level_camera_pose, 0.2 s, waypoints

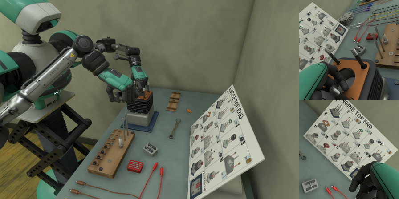R -93 306 511, -1 100 -1, 100 1 -10, 10, tips 18 29 106, 18 65 108, 7 43 74, -10 40 66, -22 39 59. L -78 422 829, -10 99 -11, -49 5 87, 17, tips 17 -24 107, 17 -68 108, 6 -44 67, -10 -42 60, -21 -40 54. Base. Camera 582, -1 49 87, 100 1 0
R477577378499600499600501490010t500500500i500500500m500500500r500500500l500500500 L481605457490599489451505587017t500500500i500500500m500500500r500500500l500500500 B500500500

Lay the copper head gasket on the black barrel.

R477577378499600499600501490009 L481606457490599489451505587002t500498499i501505498l501500500
